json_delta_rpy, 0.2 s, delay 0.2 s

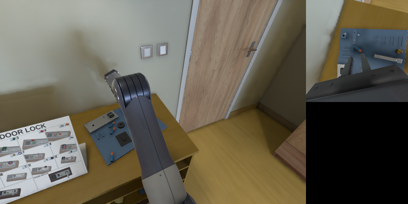R 697 -149 157, 19 -32 -93, -90 -44 -3, 24. Base. Camera 13 106 734, 64 -43 -64, -55 -83 0

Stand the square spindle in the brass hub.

{"arm": {"position": {"x": 27.9, "y": -31.2, "z": -15.4}, "rotation": {"roll": -1.9, "pitch": -0.4, "yaw": 1.7}}}
